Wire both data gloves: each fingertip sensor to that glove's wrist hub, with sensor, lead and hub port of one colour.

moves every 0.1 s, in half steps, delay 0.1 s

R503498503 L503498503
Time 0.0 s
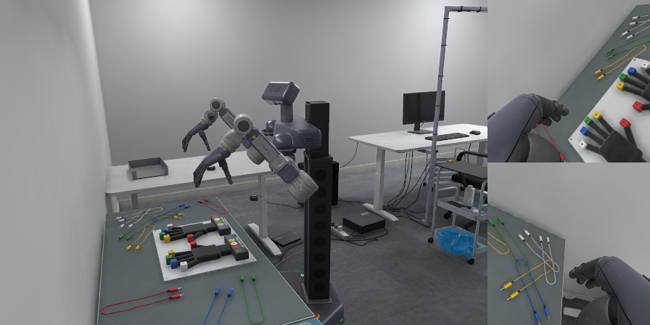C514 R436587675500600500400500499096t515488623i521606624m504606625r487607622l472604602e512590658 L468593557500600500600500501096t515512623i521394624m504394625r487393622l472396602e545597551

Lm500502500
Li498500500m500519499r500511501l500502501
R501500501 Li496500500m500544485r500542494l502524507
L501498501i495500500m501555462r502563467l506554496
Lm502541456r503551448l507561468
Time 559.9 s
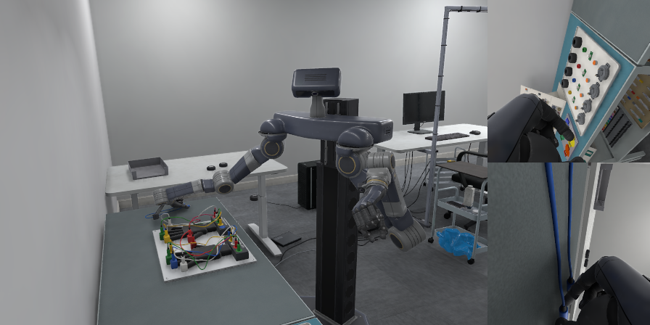C514 R412667690569556547446496584007t513531625i515562626m506544575r490541566l479539560e468624654 L586611477524577440593500537011t515472624i515434626m506457574r490460566l478461560e631636529

Rt502506500
Rt502506500i502490499
Rt501502499i501492498
Rt502508497i502487496m500500499r500500499l500500499
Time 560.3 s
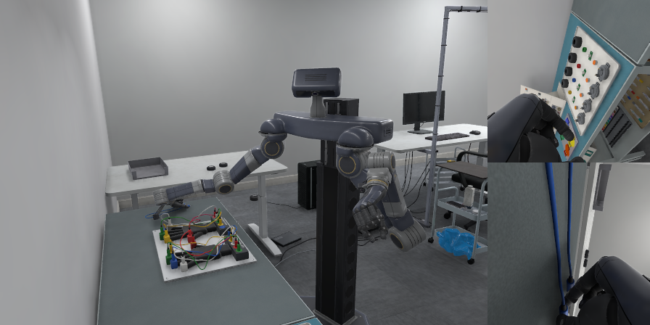C514 R412667690568556547445496584001t513536625i515560627m506544575r490541566l479539560e468624654 L586611476524577440593500537011t515472624i515434626m506457574r490460566l478461560e631636529

Rt503514495i503481493m500500497r500500497l501500497
Rt503517494i504477491
Rm500500497r500500497l501501497
R506510500i504478492m500500497r500500497l501500497
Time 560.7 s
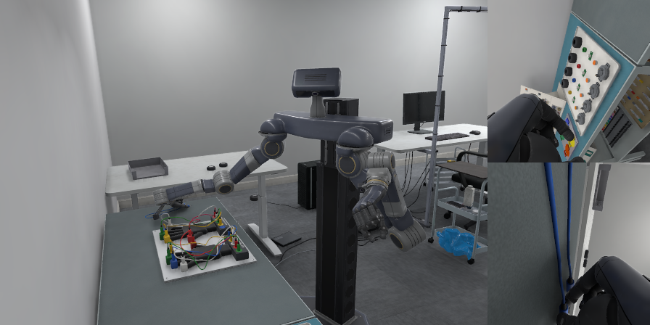C514 R412667691568556547445495584000t514538624i515559627m506544572r490541563l479539557e468624654 L586611477524577440593500537011t515472624i515434626m506457574r490460566l478461560e631637529

R507498499m500500497l500500498
R507480499494500500500m500500497r500500497l500500498
R503454492494492503500e518512529
R502432482494486508500t502511496i502484494m500500497r500501497l500501498
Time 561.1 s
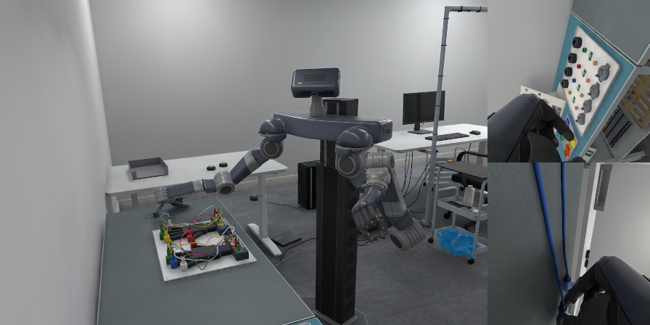C514 R413664690568557547445497583000t514537624i517558627m507544568r490540560l479540554e469625656 L585611477524577440593500537011t515472624i515434626m506457574r490460566l478461560e631636529

R504424472489478512500t501507498i501488496m500500497l500501498
R503424465486474515500t501510497i501487496m500500497
R502430460484472515500t502513496i502487496m500500497r500501498l500501499
R502438460484470515500t502515495i502485495m500501498l500501499
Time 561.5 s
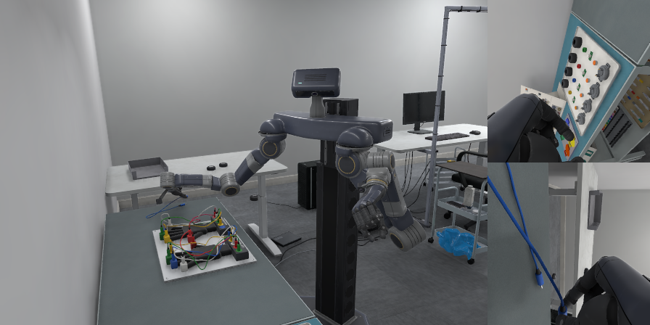C514 R413650685555566552433498574000t514535625i516557626m507544565r490541558l478541552e475630662 L586611477524577440593500537011t515472624i515434626m506457574r490460566l478461560e631636528

R502444460485472513500t503517495i503484494
R501448459484472512500t502515495i502486495m500501499r499501499
R501454459481472512500t502510497i502490497
R502460460480472510500r500501500
